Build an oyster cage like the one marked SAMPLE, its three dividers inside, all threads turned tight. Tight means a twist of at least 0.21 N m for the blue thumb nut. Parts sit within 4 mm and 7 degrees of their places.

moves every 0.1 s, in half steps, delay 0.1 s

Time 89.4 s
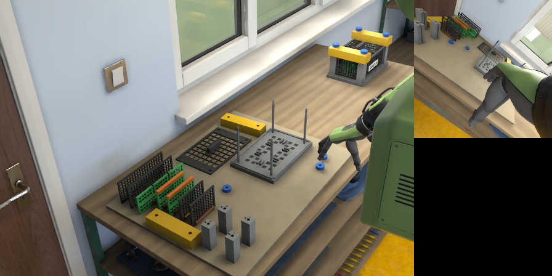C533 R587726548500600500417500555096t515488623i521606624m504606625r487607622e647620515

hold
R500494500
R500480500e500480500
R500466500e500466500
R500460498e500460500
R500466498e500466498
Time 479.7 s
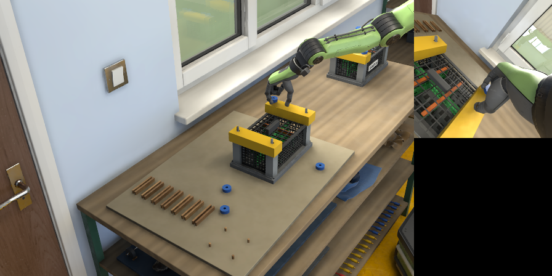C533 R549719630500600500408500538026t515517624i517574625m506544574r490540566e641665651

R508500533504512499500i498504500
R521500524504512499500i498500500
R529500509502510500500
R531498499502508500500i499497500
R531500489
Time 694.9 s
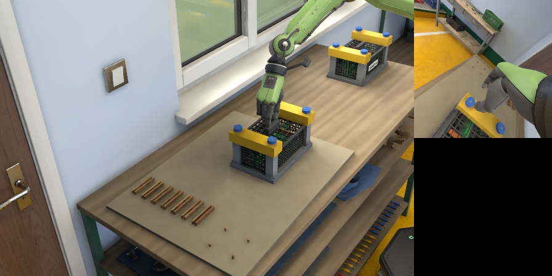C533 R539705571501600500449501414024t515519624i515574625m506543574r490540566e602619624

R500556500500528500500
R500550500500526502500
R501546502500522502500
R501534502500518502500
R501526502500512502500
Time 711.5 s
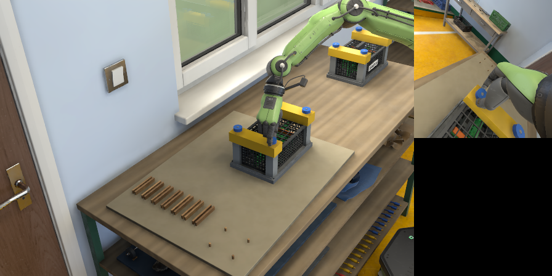C533 R539719572500600500461500408013t515527625i515566625m507545563r490543557e603639626

Rt493498500i507503500m500500503
Rt487503500i513498500r500500502
Rt485507500i514493500m500500502
Rt489508500i509492500r500500501
Rt498509500i501491499m500500502r500500501
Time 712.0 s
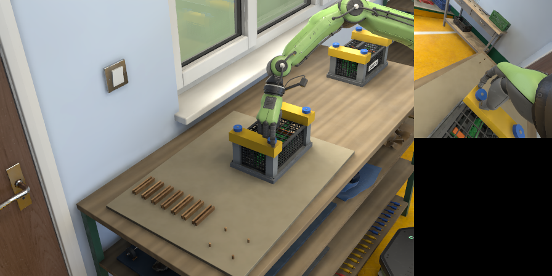C533 R539719572500600500461500408012t500528625i530565625m507544567r490542560e603639626

Rt507512499i495489497r500500501
Rt511513499i493488497r500500501
Rt512508500i495492498
Rt511507499i495492497
Rt512507499i494492497r500500501
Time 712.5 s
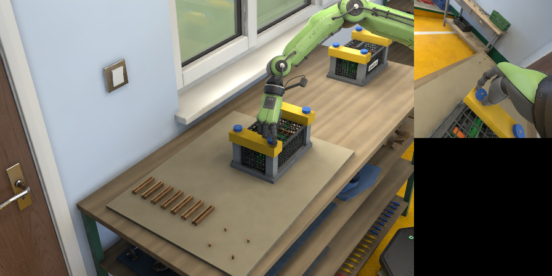C533 R539719572500600500461500408003t501534625i529559625m507544569r490542561e603639626

Rt512507498i493492496m500500501
Rt514507498i493492496
Rt515508498i493492496
Rt517509498i494492496
Ri494491496
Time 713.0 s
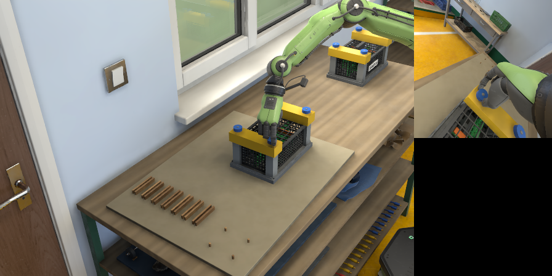C533 R540719572500600500461500408007t501531623i522562625m507544570r490542562e603639626

Rt518510498i496490497
Rt514496501i496503500
Rt511493501i499505500
Rt508492501i500505500
Rt499497500i505502500
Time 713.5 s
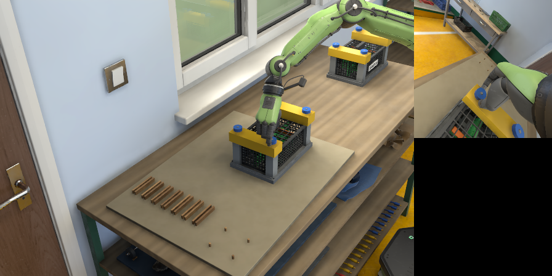C533 R539719572500600500461500408016t513525624i516568625m507544570r490542562e603639626

Rt489501500i510499500
Rt485506500i514494500
Rt487508500i512492500
Rt495509500i505492499
Rt504511500i497490498
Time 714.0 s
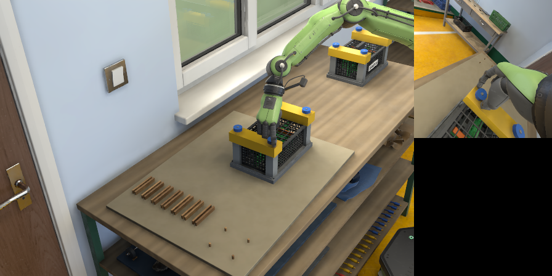C533 R539719572500600500461500408009t498529624i532563625m507544570r490542562e603639626

Rt510513499i493488497
Rt511508500i494491498
Rt511507500
Rt511507499i494492497
Rt512507498i494492496
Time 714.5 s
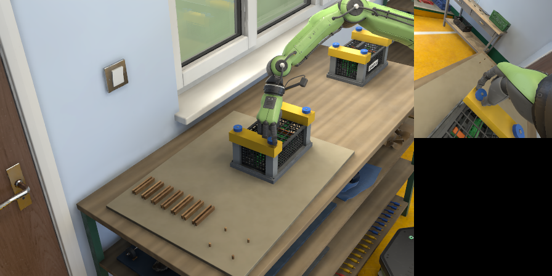C533 R539719572500600500461500408003t501533625i528559625m507544570r490542562e603639626

Rt513508498i493493496
Rt515508498i493493496
Rt516508498i493492497
Rt517509498i494491497
Ri495490497
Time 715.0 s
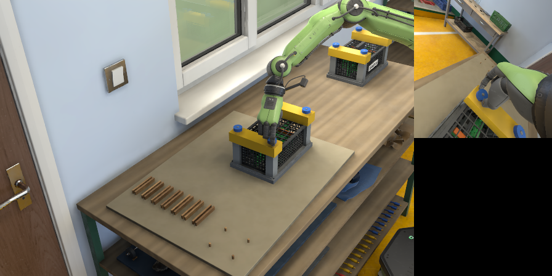C533 R540719571500600500462500408008t501530623i520563625m507544570r490542562e603639626

Rt515510499
Rt511504500i499495498
Rt509495501i500502500
Rt509492501i500506500
hold
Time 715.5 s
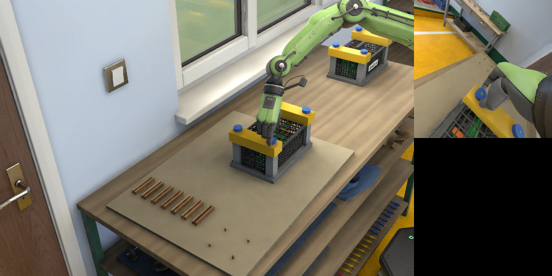C533 R539719572500600500461500408015t512525624i516567625m507544570r490542562e603639626

hold
hold
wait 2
Rm500499503r500499502
Rt501500500m499499505r500498504
Rt501498500i500503501
